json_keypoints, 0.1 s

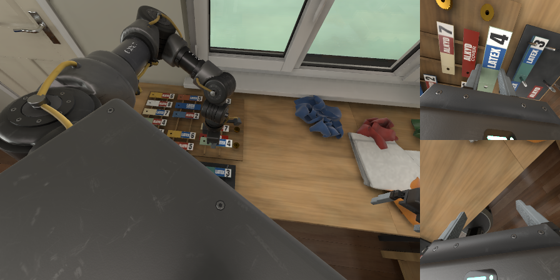R 517 -357 895, 0 0 -100, 0 -100 0, 110. L 389 261 821, 1 0 -100, -84 -55 -1, 37. Head 40 60. Camera 101 43 1460, 38 32 -87, 64 -77 0
{"right": {"points": [517.1, -356.9, 1015.3, 517.0, -291.9, 895.2, 516.8, -421.9, 895.3]}, "left": {"points": [387.8, 260.8, 940.6, 364.8, 245.4, 820.4, 412.2, 276.6, 820.7]}, "head": [0.697, 1.049]}

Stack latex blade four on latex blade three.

{"right": {"points": [517.1, -357.3, 1014.9, 517.0, -292.3, 894.9, 516.9, -422.3, 894.9]}, "left": {"points": [337.4, 221.0, 939.5, 317.4, 208.1, 819.5, 357.3, 234.4, 819.6]}, "head": [0.695, 1.048]}
